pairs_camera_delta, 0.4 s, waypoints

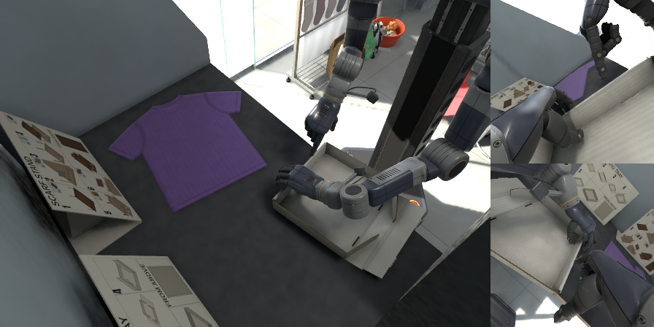R 238 -71 1141, 7 54 84, -62 68 -39, 72, tips 15 -13 123, 16 105 124, 6 43 74, -10 40 66, -21 39 60. L 142 60 1108, -30 28 91, 69 73 0, 43, tips 15 -18 124, 21 -76 125, 4 -76 125, -13 -75 122, -27 -78 109. Base. Camera 1738, -4 -58 -82

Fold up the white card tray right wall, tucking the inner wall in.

R: grip=-1 thumb thumb_x=+0 thumb_y=+1 thumb_z=+0 index index_x=+0 index_y=-1 index_z=+0 middle middle_x=+0 middle_y=+0 middle_z=+0 ring ring_x=+0 ring_y=+0 ring_z=-1 little little_x=+0 little_y=+0 little_z=+0 | L: position x=-2 y=+1 z=+2 rotation rx=+0.1 ry=-0.1 rz=+0.7 grip=-14 thumb thumb_x=+0 thumb_y=-7 thumb_z=+0 index index_x=+0 index_y=+7 index_z=+0 middle middle_x=+0 middle_y=+8 middle_z=+0 ring ring_x=+0 ring_y=+9 ring_z=+0 little little_x=+0 little_y=+7 little_z=+0
